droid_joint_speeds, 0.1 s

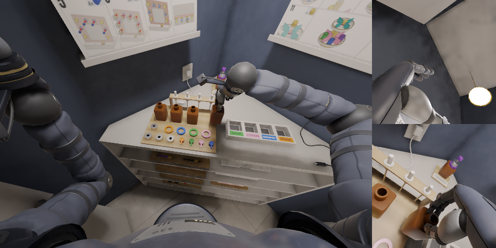R joints 77 44 -70 121 -130 98 -103, 522 -161 1016, 0 0 -100, 98 -17 0, 18, tips 16 29 124, 24 61 125, 7 63 125, -10 41 58, -21 41 52. L joints 30 13 8 141 -26 1 108, 345 220 1435, 32 -63 70, 20 -68 -71, 96, tips 15 12 123, 21 -106 124, 4 -106 125, -13 -107 122, -28 -104 102. Torso joints 688. Camera 126 -2 1393, 62 -3 -78, -4 -100 0

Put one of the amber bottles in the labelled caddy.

[-0.04, 0.72, 0.19, 0.26, 0.24, -0.19, -0.27, 0.97, 0.000, 0.000, 0.000, 0.000, 0.000, 0.000, 0.000, 0.000, 0.000, 0.001, 0.016, -0.014, 0.000, 0.000, 0.000, -0.01, 0.00, 0.03, -0.01, 0.01, 0.02, 0.01, 0.00, 0.000, 0.000, 0.000, 0.000, 0.000, 0.000, 0.000, 0.000, 0.000, 0.000, 0.000, 0.000, 0.000, 0.000, 0.000, 0.000]
